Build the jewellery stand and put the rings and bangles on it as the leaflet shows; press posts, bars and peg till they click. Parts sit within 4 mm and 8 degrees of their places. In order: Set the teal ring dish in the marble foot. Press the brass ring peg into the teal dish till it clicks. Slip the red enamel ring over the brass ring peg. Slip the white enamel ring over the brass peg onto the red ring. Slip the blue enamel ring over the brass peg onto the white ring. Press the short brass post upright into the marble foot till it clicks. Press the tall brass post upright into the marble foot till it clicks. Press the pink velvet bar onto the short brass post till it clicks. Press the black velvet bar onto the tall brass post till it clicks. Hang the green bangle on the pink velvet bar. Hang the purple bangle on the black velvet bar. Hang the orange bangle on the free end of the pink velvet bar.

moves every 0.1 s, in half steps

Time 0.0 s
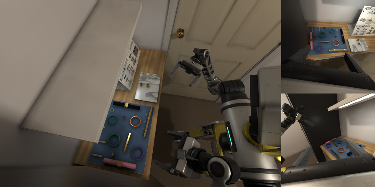C562 R551651353434507425425499566110e627702371 L519641267441573533547498588110e547614178

hold
L495484509
L489460525
L483438540
L480426550
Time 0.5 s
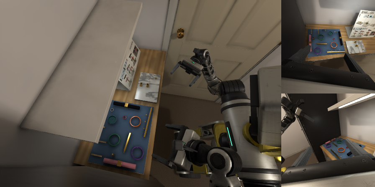C562 R551651353434507425425499566110e627702371 L516632273441573533547498588110e545610184

L477420554
L477418554
L477416554
L500500500
hold
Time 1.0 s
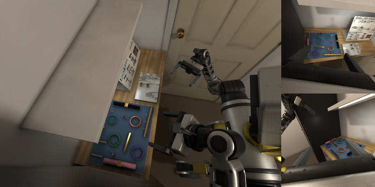C562 R551651353434507425425499566110e627702371 L513621280441573533547498588110e543604193

hold
hold
hold
L500494498
L512464485502496500500
L525428473506492501500
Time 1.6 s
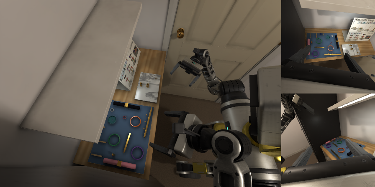C562 R551651354434507425425499566110e627702371 L514616278440573533546497589110e544602193

L534408466508490501500
L535408464508488501500
L533410464506488501500
L532408466506490501500
L532408466508490501500
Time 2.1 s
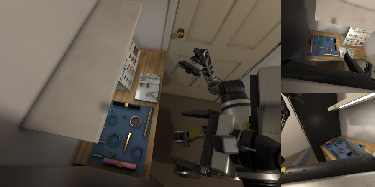C562 R551651353434507425425499566110e627702371 L523591269436570532537491593110e553593191

L532410466508490501500
L532410466506490501500e550458502
L532410466506490501500e560454503
L535408464508488501500e555460509
L530414467508490501500
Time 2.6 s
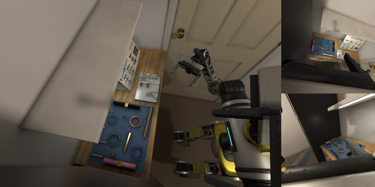C562 R551651353434507425425499566110e627702371 L532569261433568530529486595110e566583193

L519448480504494500500
L505482495
L498500500
hold
L500500500
hold
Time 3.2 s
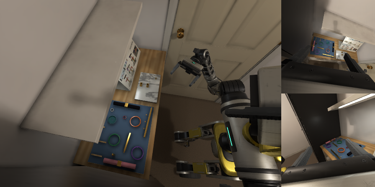C562 R551651353434507425425499566110e627702371 L534563258432567530526484595110e569580194

R500496500 L500496500
R500482500e500482500 L500484500e500482498
R500468500e500466498 L500468500e500466498
R500464500e502460496 L500462500e498460496
R500472500e502470496 L500472500e498470498
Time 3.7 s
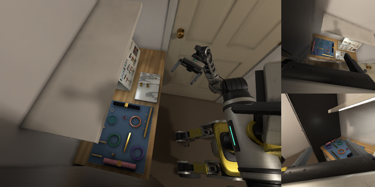C562 R551646353434507425425499566110e627697371 L534558258432567530526484595110e569575195

L500486500
hold
hold
hold
hold
B504500500
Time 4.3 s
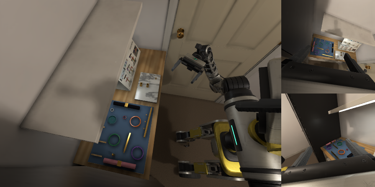C562 R551644353434507425425499566110e627695371 L534555258432567530526484595110e569573194

B516500500
B529500501
B534500501
B526500500
hold
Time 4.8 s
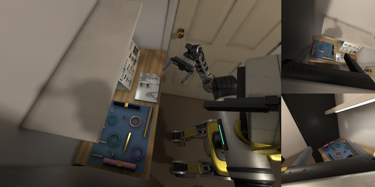C562 R537644354434507425425500566110e614695371 L520556258433568530526484595110e557573195

hold
hold
hold
hold
hold
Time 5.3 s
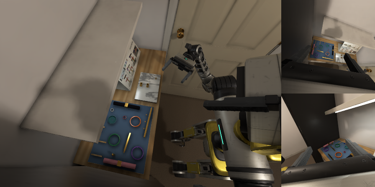C562 R538644354434507425425499566110e614695371 L521555259432567530526484595110e557573195

hold
R473518489502500496462
R444538479507500495500
R423550471509500493500
R417556468511502491500
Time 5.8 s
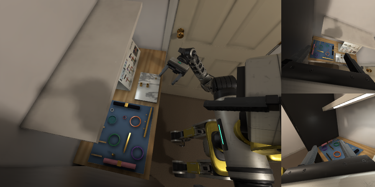C562 R531649351435511425425499566072e612695373 L522555259432567530526484595110e557573195

R413558467511502489500
R413558467511502489500
R413558467511502489500
R413558467511502491500
R413558467511502491500
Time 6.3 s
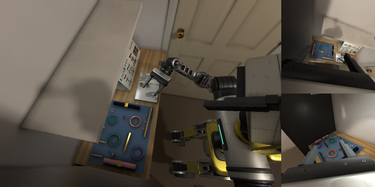C562 R506665341436525427425500566072e600692379 L522555259432567530526484595110e557573195

R413560467511502489500
R413560467511502489500e425498501
R411560467511502489500e423502491
R411558467511502491500e422502482
R413558467511502491500e422500477
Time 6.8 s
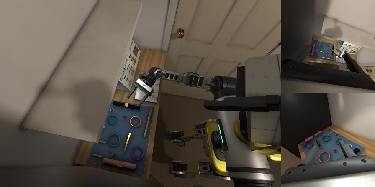C562 R485680333438537431425500567072e581692379 L522555259432567530526484595110e557573195

R415560468511502489500e421500468
R413560467511502489500e422498462
R415560468511502491500e422494458
R416562466511502491500e425490455
R417562466511502489500e425486451
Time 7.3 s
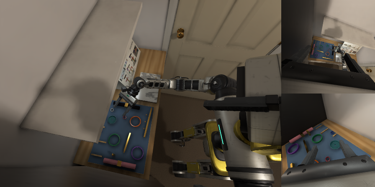C562 R463695324441548435426500567072e561691369 L522555259432567530526484595110e557573195

R421564466511502489500
R439562470509500493500
R460556477506500497500
R481534488504502498500
hold
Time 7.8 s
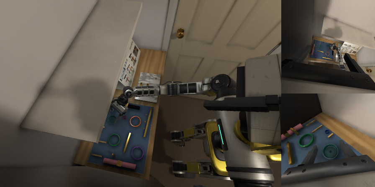C562 R447711316445557439426500568072e549688359 L521555258432567530526484595110e557573195

hold
hold
R500522502
R502538504
R502540502
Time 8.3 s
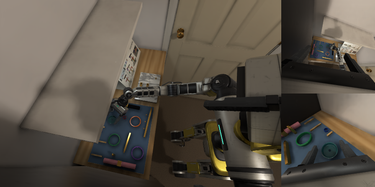C562 R447715317444557440427500568072e549689358 L522555259432567530526484595110e557573195

R500526500
R500514498
R500506500
hold
hold
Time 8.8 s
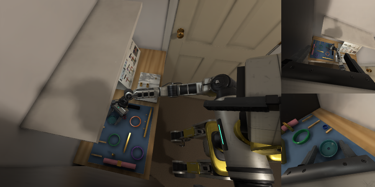C562 R447719317444557440427500568072e550689357 L522555259432567530526484595110e557573195

R500500500500500500479
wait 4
R500500500500500500494
hold
hold
R509472509500504500500
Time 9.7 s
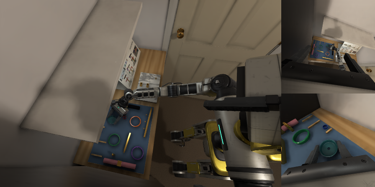C562 R447719317444557440427500568057e550689357 L522555259432567530526484595110e557573195

R519446522500510500500
R541450547500520500500e552516540
R560470568500526500500e577524548
R571484579500530500500e591522551
R573486583500530500500e593516547
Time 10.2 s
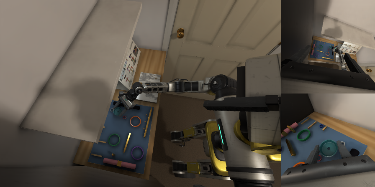C562 R459709330434557452441499581057e565693368 L522555259432567530526484595110e556573195

R575490584498530500500
R575492584498530500500
R575496584500532500500
R575496584500532500500
R575496584500530500500
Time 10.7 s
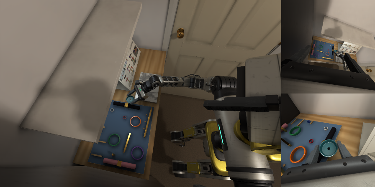C562 R477707350424557470463500593057e590694377 L522555259432567530526484595110e556573195

R576496586500530498500
R576498586500532500500e590496491
R576498586500532500500e587498480
R578500586500532500500
R578500588500532500500
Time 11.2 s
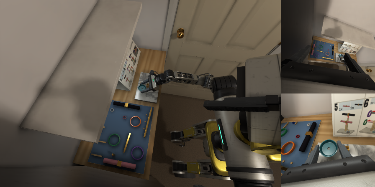C562 R499706374418557494492500600057e614692376 L521555258432567530526484595110e557573195

R578502588500532500500
R578502588500532498500
R580504586500532498500
R577508582502530500500
R559522563502524500500
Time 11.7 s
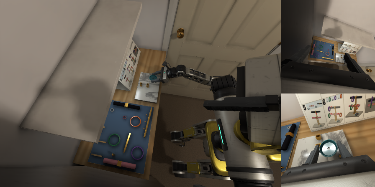C562 R517706394420558515518500598057e631689367 L521555259432567530526484595110e557573195

R537534541500518500500
R518526520500510500500
hold
hold
hold
R498502498
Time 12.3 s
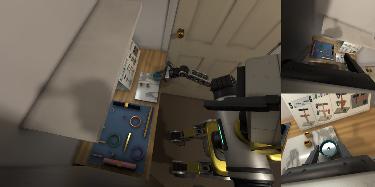C562 R524711402421557524528499596057e634690363 L522555259432567530526484595110e557573195

R497504496
R496508498
R498510500
R500510500
R500510498
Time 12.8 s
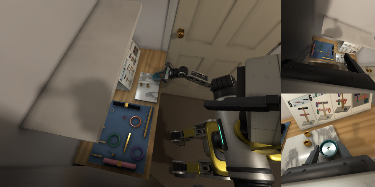C562 R524713401421557523528499596057e633691362 L522555259432567530526484595110e557573195

R500514500
R500512500
R500512500
R500512500
R500510500
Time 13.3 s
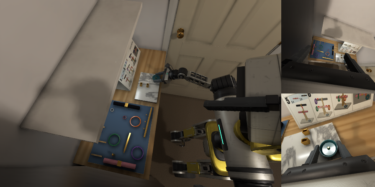C562 R524716401421557523528500596057e633691361 L522555259432567530526484595110e557573195

R500506500
hold
hold
R500504500498500498511
hold
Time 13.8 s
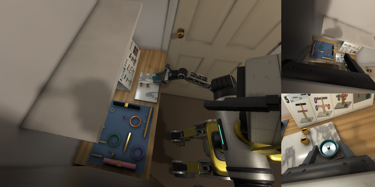C562 R524717401421557523528500596068e633691361 L522555258432567530526484595110e557573195

R498500500500500500500
hold
R500500500
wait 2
R505468491500496500500
R507440473500490500500e518476520
